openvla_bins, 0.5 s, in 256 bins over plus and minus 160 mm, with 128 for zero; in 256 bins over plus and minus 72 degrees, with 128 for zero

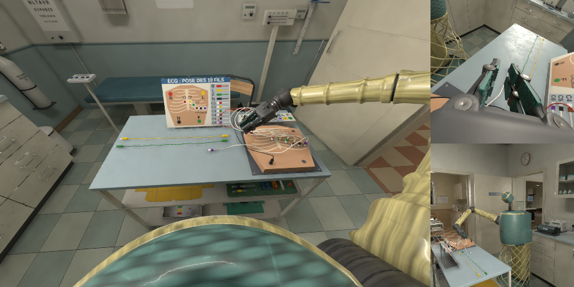R 145 -81 705, -80 59 13, -39 -67 63, 21. Base. Head -8 47. Camera 1452, 0 -68 -73

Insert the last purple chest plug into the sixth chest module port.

51 173 168 125 138 156 47 128 128 128 128 128
